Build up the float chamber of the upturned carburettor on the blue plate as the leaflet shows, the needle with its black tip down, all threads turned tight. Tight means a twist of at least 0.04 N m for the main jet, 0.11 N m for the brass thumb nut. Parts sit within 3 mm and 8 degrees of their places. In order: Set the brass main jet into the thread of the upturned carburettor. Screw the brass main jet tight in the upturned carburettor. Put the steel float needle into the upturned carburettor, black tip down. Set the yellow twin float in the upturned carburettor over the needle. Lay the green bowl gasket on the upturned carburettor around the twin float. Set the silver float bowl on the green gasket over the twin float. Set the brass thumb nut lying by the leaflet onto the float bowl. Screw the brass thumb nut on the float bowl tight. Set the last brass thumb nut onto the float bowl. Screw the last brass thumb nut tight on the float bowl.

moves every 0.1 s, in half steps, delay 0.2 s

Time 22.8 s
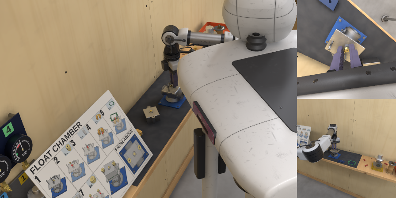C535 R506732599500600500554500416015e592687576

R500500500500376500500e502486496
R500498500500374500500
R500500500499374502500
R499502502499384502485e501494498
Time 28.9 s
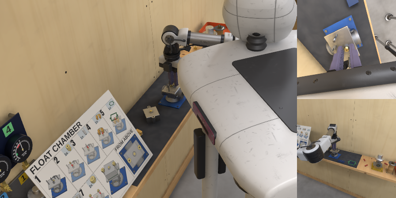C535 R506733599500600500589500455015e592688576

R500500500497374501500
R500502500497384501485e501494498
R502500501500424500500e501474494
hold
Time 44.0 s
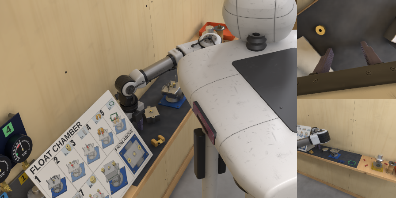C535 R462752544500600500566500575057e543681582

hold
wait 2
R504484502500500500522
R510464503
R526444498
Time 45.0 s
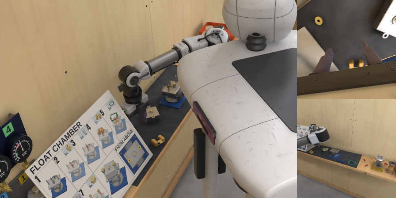C535 R470740542500600500566500575066e551675581

R543496475
R520498488
hold
hold
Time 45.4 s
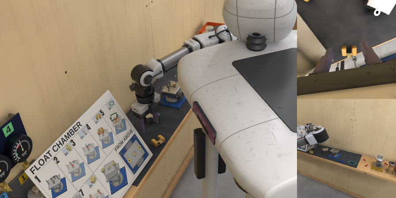C535 R480738537500600500566500575066e558674581

hold
R509516491500510500500
R519534485500518500500
R524550481500524500500
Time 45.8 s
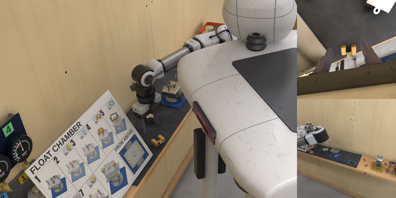C535 R480739536500600500568500573066e558674581

R522556484500524500500
R514550491500516500500
R505536496
R501518498
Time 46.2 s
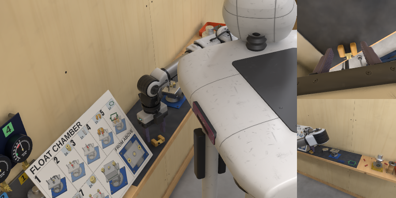C535 R484749533500600500578500562066e559676582

hold
hold
R500500500500500500478
hold
hold
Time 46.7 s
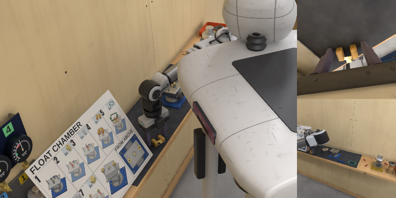C535 R484752533500600500578500562066e558677582

hold
hold
hold
R500500500500500500495
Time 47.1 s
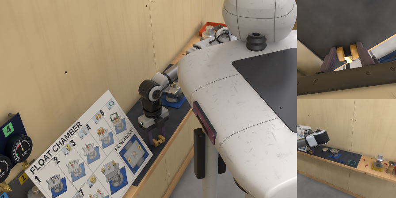C535 R484752533500600500578500562047e558677582

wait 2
R500480500500504500500
R500458504500512500500
R507432517500538500500e531474489
R514418533500566500500e548486491
R523420551500586500500e561484487
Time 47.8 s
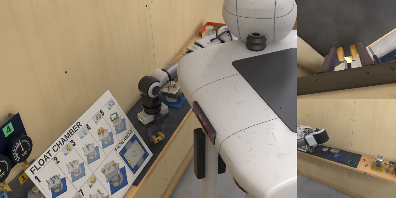C535 R485744534500600500585500553047e561674581

R525432563500594500500e564500491
R528446571500596500500e564496486
R530456572500598500500e561482478
R530464572501598498500e555478477
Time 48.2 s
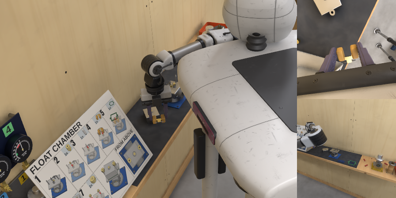C535 R489730546500600500600500492047e574673579

R530472572501596498500e549500485
R529478574500596500500e542498484
R529480577502598501500e541488479
R531482578503598499500e534500487
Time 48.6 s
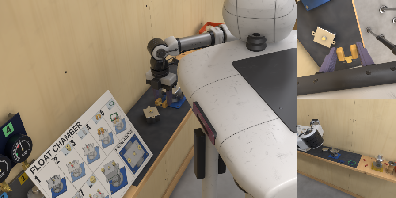C535 R495724561500600499572500431047e584671575

R533486579501596498500e532504487
R533490583500596500500e529492484
R535494589500596500500
R535500591502590501500e521504491
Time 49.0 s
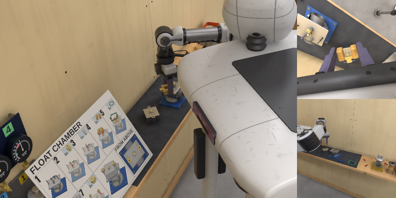C535 R501721577500600499512499401047e591670572

R536508589503580499500e516520499
R529516570501556498500e509522505
R518518543501530498500
R508514520
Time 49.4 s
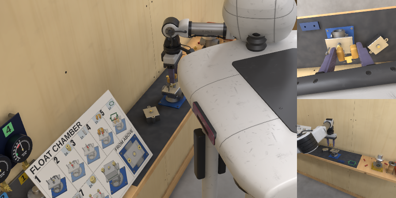C535 R508722595500600499458499409047e594672571

R502506508502502501500
hold
hold
R496514500
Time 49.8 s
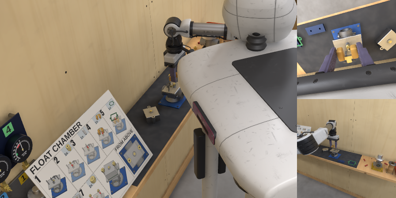C535 R509724597500600500453500412047e595673571

R492528502500498500500
R492540502
R495540502
R497532501
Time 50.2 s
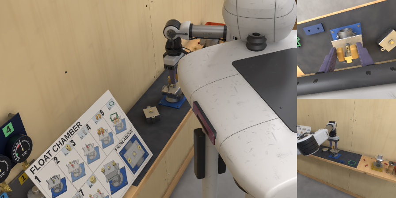C535 R508728598500600500454500411047e594675572

R500520500
R500514500
R500512500500500500510
R500508500500500500509
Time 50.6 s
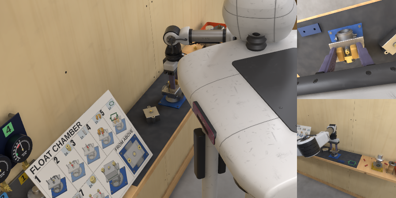C535 R507734598500600500454500411047e594677573

hold
hold
hold
hold
hold
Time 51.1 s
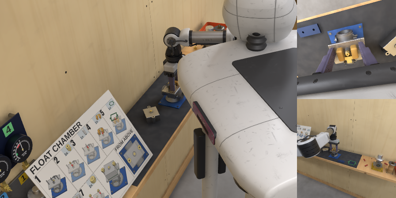C535 R507735598500600500454500411056e594677573

hold
R500482500
R501464503500498500500
R509448514500492500500
R521448529500480500516
R541470556500458500500
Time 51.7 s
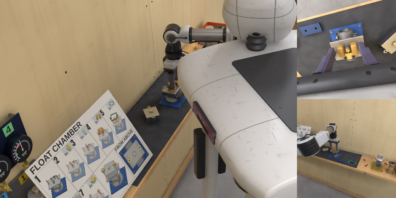C535 R508728599500600500456500410056e594675572

R555500575500434500500
R562522583500418500500
R561528582500412500500
R556530577500410500500
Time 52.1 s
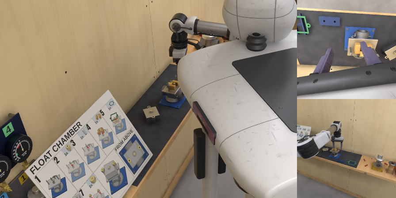C535 R518726612499600500495500400072e598679572

R555534576500408500500
R556538577501408498500
R556542577503410499500
R554544574502420501500
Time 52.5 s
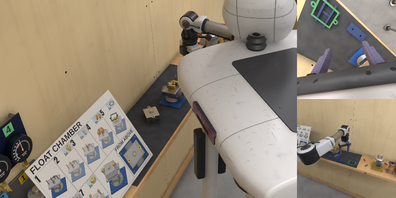C535 R529733628500600499556500417072e599687573

R547546566502434501500
R534542547501456498500
R519534528501478498500
R508518511
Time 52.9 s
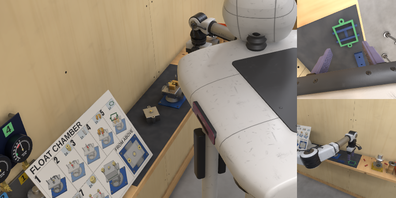C535 R538742641500600500587500451072e598693574

R503508504502498501500
hold
hold
R503516499
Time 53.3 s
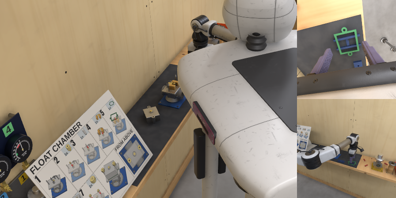C535 R539745643500600500589500454072e598694575

R504534497
R504540497
R501530498
R500516500
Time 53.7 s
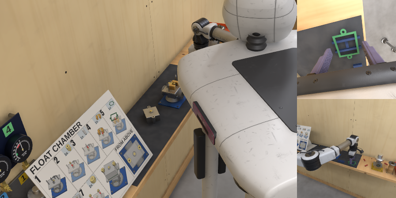C535 R540750643500600500589500454072e599697574

R500506500
hold
R500500500500500500479
hold
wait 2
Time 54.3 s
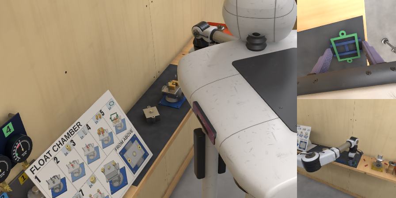C535 R540752643500600500589501454072e599698574

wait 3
R500500500500500500494
hold
hold
R500484500
R497464496
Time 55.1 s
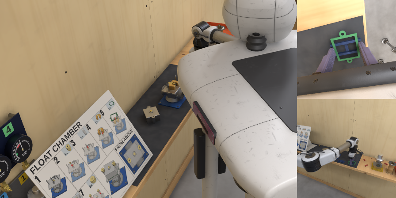C535 R540752643500600500589501454056e599698574

R490438488
R479422475
R465418459
R452424445498500499500
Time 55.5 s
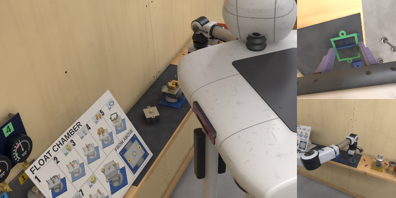C535 R538741640500600501589501454056e599692574

R443436433
R436444428e491456495
R434456424e490450493
R432462423e485452494
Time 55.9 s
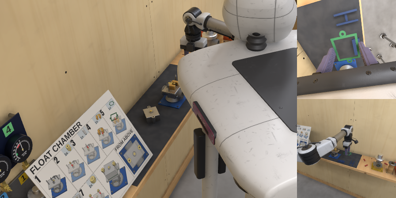C535 R527727628500600500589500454056e597684573

R429472420
R429480420
R433490421
R438500429
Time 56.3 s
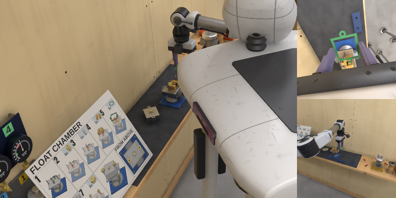C535 R514721611500600500589500454056e594676573

R455510449
R473516470
R489512487
hold
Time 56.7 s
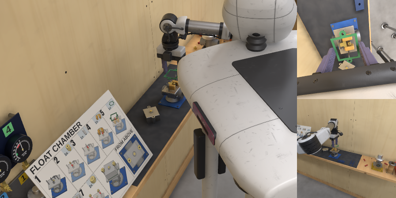C535 R504722600500600500589500454056e590675574

hold
R500500500
R500502500
R502510501
R501518503
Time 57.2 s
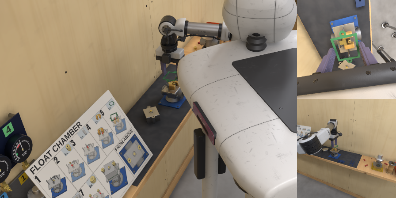C535 R504723599500600500589500454056e590675574

R501520503
R499518502
R500522500
R500528500
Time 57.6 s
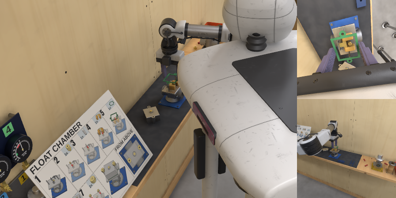C535 R504727600500600500589500454056e590677575

R502536501
R502538501
R502532501
R500522500500500500512
